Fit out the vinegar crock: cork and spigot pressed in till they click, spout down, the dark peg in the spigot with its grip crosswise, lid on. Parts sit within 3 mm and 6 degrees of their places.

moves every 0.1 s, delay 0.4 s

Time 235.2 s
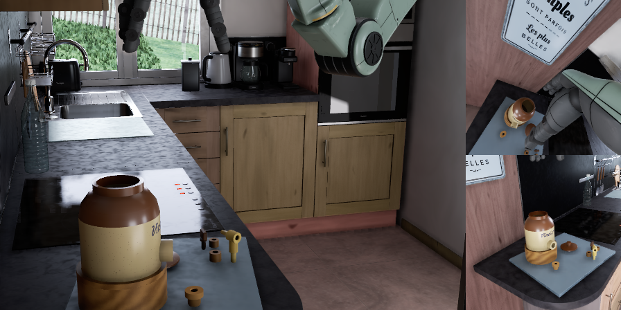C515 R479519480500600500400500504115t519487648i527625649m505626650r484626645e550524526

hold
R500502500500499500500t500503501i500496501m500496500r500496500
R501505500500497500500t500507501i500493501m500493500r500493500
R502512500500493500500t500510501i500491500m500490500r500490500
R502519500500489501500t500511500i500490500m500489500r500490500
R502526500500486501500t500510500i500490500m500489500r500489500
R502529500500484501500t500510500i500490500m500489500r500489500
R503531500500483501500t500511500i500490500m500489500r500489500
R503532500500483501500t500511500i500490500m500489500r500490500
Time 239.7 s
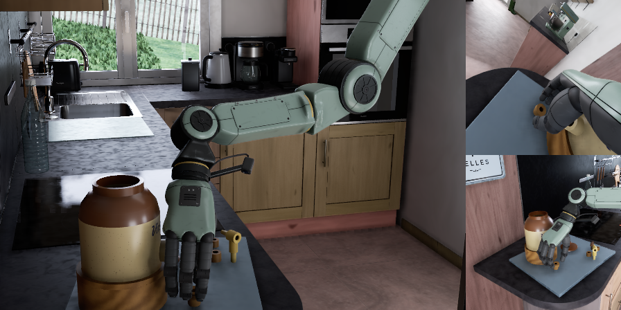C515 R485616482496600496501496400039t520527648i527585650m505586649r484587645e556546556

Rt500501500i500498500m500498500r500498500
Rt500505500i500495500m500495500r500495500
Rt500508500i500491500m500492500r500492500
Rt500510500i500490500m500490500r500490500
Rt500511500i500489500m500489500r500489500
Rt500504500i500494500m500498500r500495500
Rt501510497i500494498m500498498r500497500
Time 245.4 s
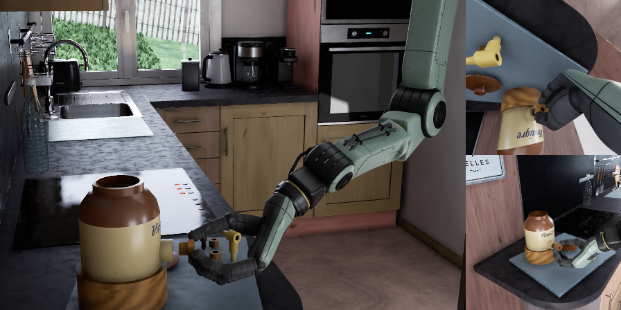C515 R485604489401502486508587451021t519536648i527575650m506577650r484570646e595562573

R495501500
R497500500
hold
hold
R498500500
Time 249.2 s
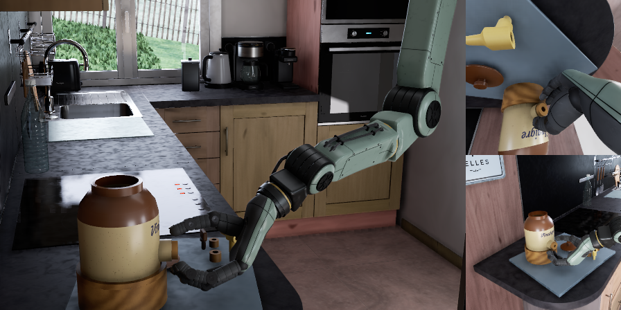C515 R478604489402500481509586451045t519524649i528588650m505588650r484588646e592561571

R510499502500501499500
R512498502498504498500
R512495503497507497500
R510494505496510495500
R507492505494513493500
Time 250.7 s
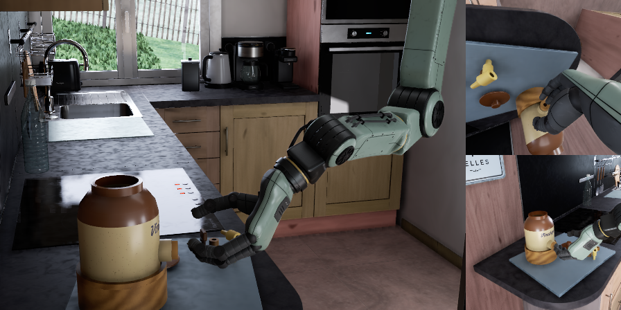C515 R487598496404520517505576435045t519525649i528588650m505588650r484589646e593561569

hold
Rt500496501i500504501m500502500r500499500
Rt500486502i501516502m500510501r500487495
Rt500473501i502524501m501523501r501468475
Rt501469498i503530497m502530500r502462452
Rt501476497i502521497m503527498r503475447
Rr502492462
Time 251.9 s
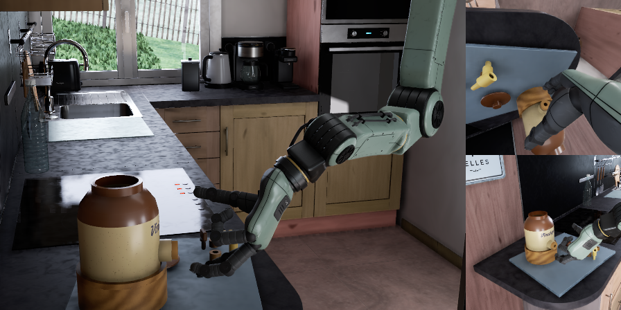C515 R487598496404521518504575434115t520487648i531625649m508625650r487548584e593561569

R505501503497507496500t500510501i500491500m500490500
R506502504496510494500t499510500i500491500m500489500
R507501504495512493500t499510500i500490500m500489500
R507501505494513492500t500511500i500490500m500489500
R506501506493514492500t500511500i500489500m500489500
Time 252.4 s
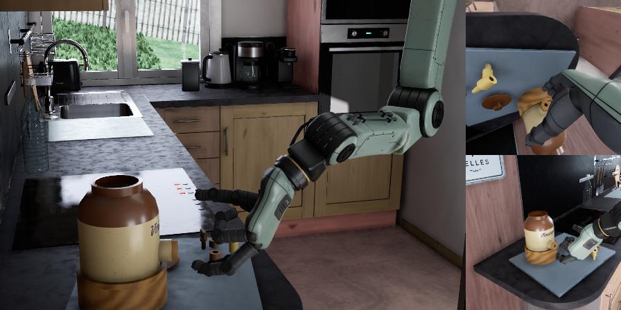C515 R488599496405524521503574433106t520493649i530617650m508618649r487549580e593561569

R504500507493515492500t500511500i500489500m500489500
R503499507494515492500t500511500i500489500m500489500
R502499508494515492500t500510500i500495500m500495500
R502499508494515492500t500503500i500495500m500495500
R501498508493515492500t500502500i500496500
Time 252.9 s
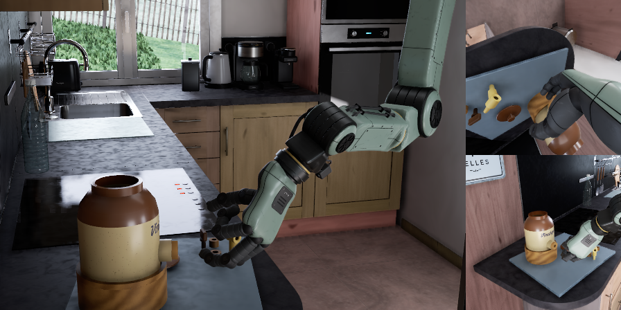C515 R492600500415538538497567426076t520508649i530603650m508603649r487549580e591560566

R500498508493515492500i500499500m500499500
R500499508494514492500t501511499i500496500m500496500r500500498
R500498508494514492500t500501500i500499500m500499500r500500499
R500498509494515492500t500504500i500497500m500498500
R500498509494515492500t499497500i500501500m500501500r500500501
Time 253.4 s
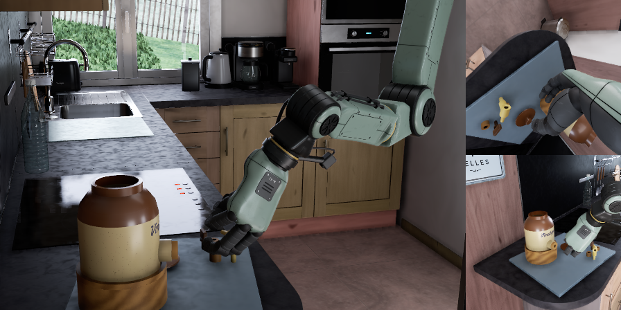C515 R494600505438557554483558420053t520519649i530591650m508591649r487549580e586558562

R499498509494515492500
R499498509494515492500t500498500
R499498509494515492500
R500499509493515492500
R500499509493515492500
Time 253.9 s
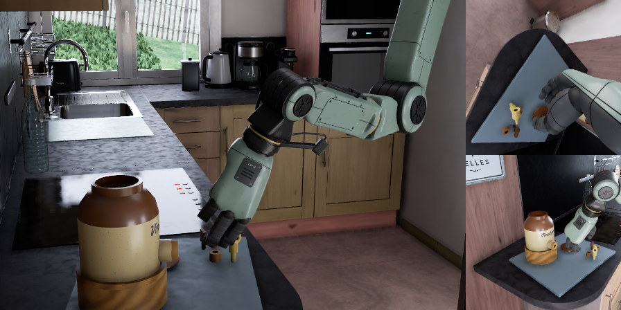C515 R495600510465571561469553421047t519524648i530589650m508589649r487549579e581557559

R499498510494514492500
R500499510494514492500
R501500510494515492500
R501499510494515492500
R500499510494515492500
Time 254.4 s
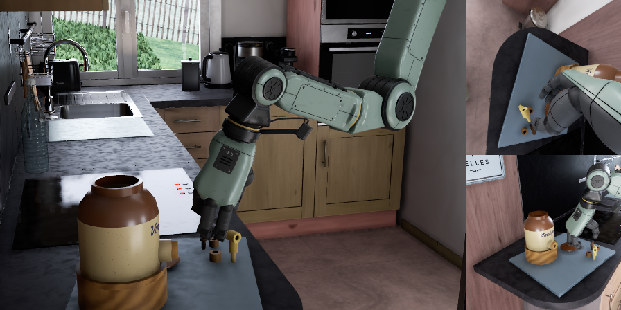C515 R496599515494582557455549425049t520522649i530590650m508590650r487549580e575555559

R500500510494514492500
R500500509494513493500
R501499508495512494500
R501499506497508496500
R500500504498505497500
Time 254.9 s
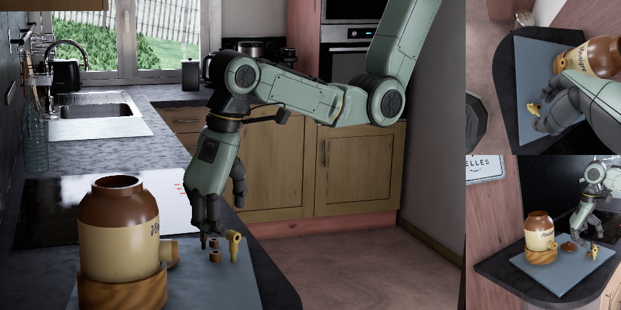C515 R497599520522587545443549434049t520522649i530590650m508590650r487549580e570554561

R500500502
hold
hold
hold
hold
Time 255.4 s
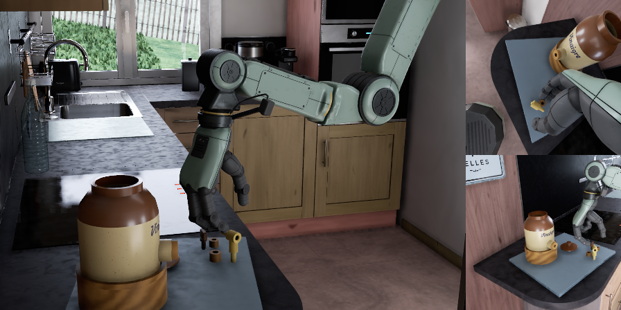C515 R498599523536587534437550441049t520522649i530590650m508590650r487549580e567553564

R500504500t500503500i500497500m500497500
R499508499t500505500i500496500m500496500
R499514499i500496500m500496500
R499518499t500504500i500496500m500496500
R500519500t500499500i501500500m500500501
R501516501t500508498i500497499m500497499r500500498
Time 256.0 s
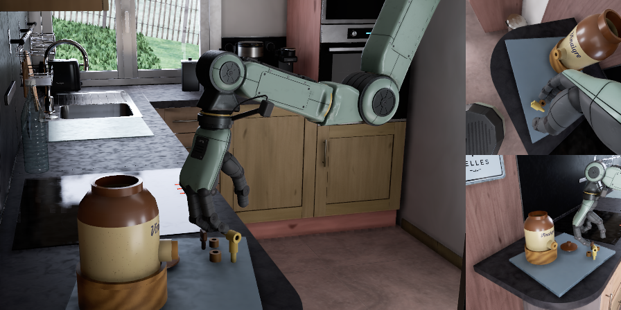C515 R498600523536587534437550441046t520524649i530589650m508589649r487549580e567553564

R501511501t499500500i500499500m500499500r499500500
R501506501t500501500i499500500
Rt501508499i499496500m500495499r500500499
Rt500499500i500500501m500499500r501500500
Rt500501500i501500500m500499500
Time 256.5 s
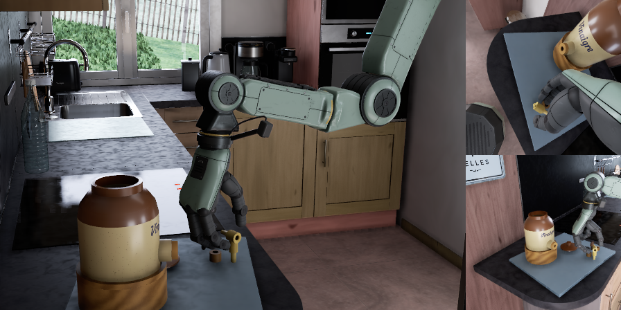C515 R498609523537586534437550441035t520530648i531584649m508584649r487549579e568554565

Rt499496501i501500500m500502501r500500501
Ri500498500m500499501
Rt500503500i500496500m500496500
Rt500504500i500496500m500495500
Rt500504500i500495500m500495500
Rt500503500i500496500m500495500
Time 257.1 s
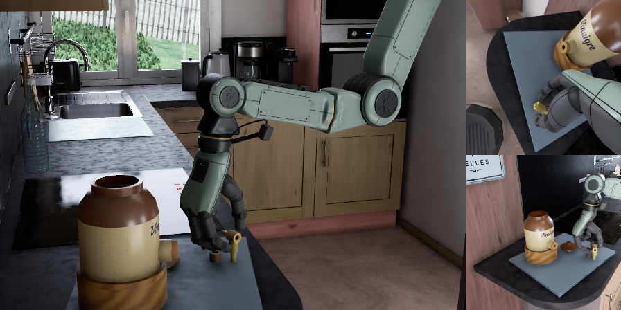C515 R498610523536587534437550441033t519531648i531583650m508582650r487549579e569554565

Rt500503500i500495500m500495500
Rt500503500i500495500m500495500
Rt500503500i500495500m500495500
Rt500499500i500495500m500495500
Rt500505499i500498499m500497499
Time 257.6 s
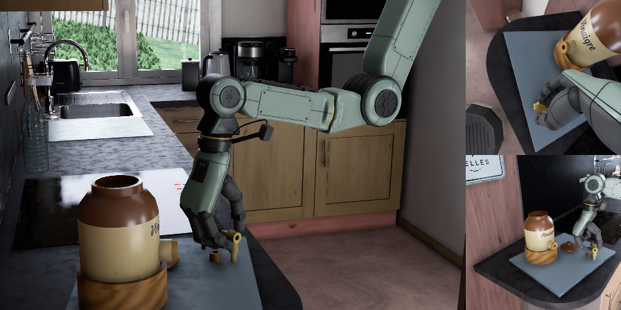C515 R498610523536587534437550441022t520535648i531576650m508575650r487549580e569554565

Rt502518495i499493497m499493496r500500497
Rt503530489i498489495m499489493r500500496
Rt504532488i497486495m499486493
R500497500i497485494m499485493r500500497
R500494500i497484494r500500497
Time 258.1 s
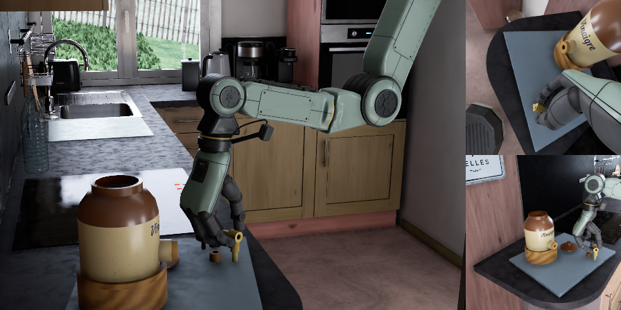C515 R498610523536587534437550441016t519536649i531571650m508570650r487549579e569554565

R500488500499500501500r500500497
R500484499498501501500r500501497
R500483498496502501500m499486493r500501497
R499484496494504503500
R499489495491506504500r500501497
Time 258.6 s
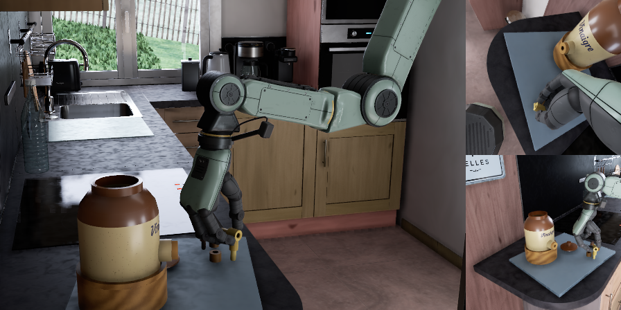C515 R498609523536587534437550441012t519539648i531571649m508570649r487549574e569554565

R499494493488507505500
R499497491486507505500
R500499490486507505500r500501498
R500501490486508505500
R500503489485508505500
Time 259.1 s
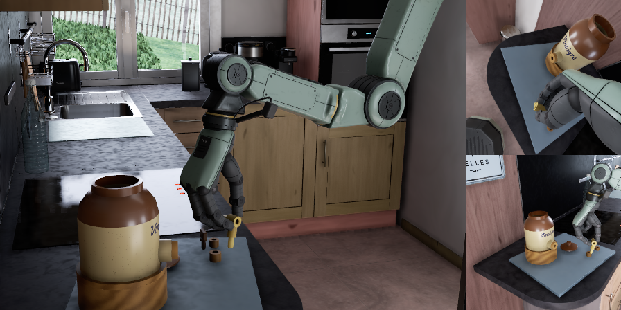C515 R498601520533592520430538440012t519539648i531571649m508569649r487550569e571555567

R501505488485508505500
R501506487485509505500
R501506487485509504500
R502506487485508504500
R502506487485508504500
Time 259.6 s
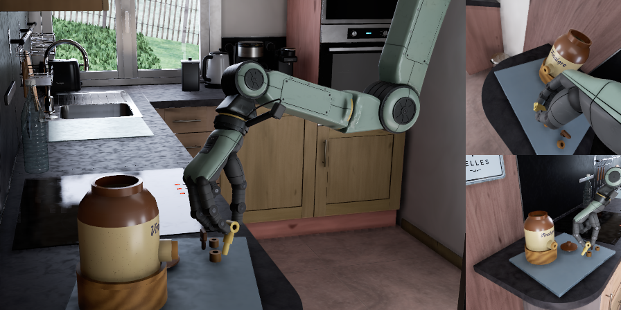C515 R497601513525596490419515443012t519539648i531571649m508569649r487551567e581559573

R501506486485509504500
R501506487485510504500
R502506487485510504500
R503506488486509504500
R503506489486509503500
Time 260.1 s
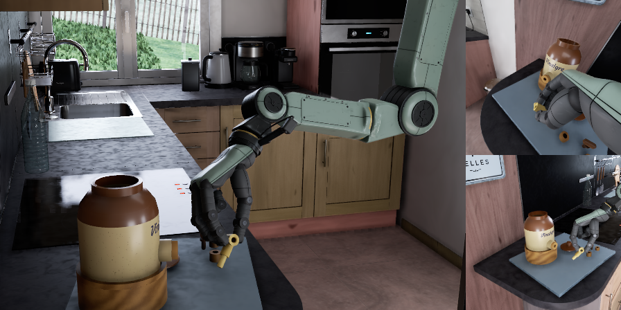C515 R497604504514590460410495456012t519539648i531571649m508569649r487551567e592562578

R502504490486510503500
R502503490486510503500
R503503491487510504500
R503502492487511504500
R503501493487511503500
